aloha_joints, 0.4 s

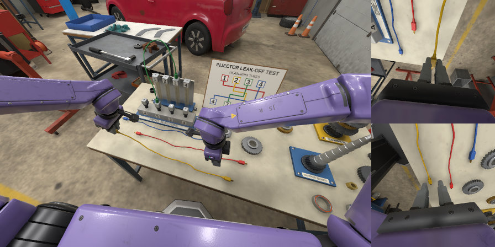R joints 137 21 58 126 98 88 -20, 321 -94 121, -6 -26 -96, 97 -23 0, 26. L joints 170 42 10 130 86 81 -79, 398 340 149, 6 32 -95, -98 20 0, 14. Torso joints 656. Base. Camera 124 7 584, 61 6 -79, 10 -99 0
[2.970, 0.733, 0.168, 2.263, 1.509, 1.422, -1.386, 0.15, 2.383, 0.369, 1.005, 2.205, 1.714, 1.541, -0.347, 0.27, 0.656, 0.000, 0.000, 0.000]

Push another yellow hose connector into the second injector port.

[2.960, 1.121, 0.217, 2.144, 1.076, 1.818, -1.667, 0.00, 2.300, 0.258, 1.040, 2.180, 1.708, 1.471, -0.216, 0.27, 0.657, 0.000, 0.000, 0.000]
